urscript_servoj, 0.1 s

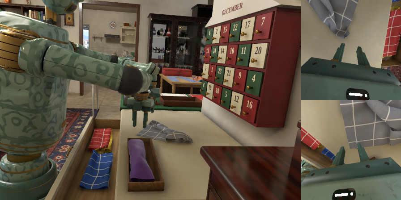R joints 92 3 -93 85 110 -103 50, 492 51 795, 1 -1 -100, 91 -42 1, 38. L joints 91 47 -85 98 116 -99 -30, 549 224 818, -3 -11 -99, -94 35 -1, 38. Torso joints 224. Base. Camera 415 -885 1118, 12 97 -21, 99 -11 6
servoj([1.6052, 0.0510, -1.6247, 1.4850, 1.9182, -1.8043, 0.8728]) # right
rq_move(166) # right
servoj([1.5869, 0.8200, -1.4871, 1.7025, 2.0280, -1.7324, -0.5274]) # left
rq_move(167) # left
set_torso([0.224])
set_base([0.000, 0.000, 0.0000])

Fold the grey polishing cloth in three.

servoj([1.5814, 0.0666, -1.6329, 1.4897, 1.8788, -1.7850, 0.8665]) # right
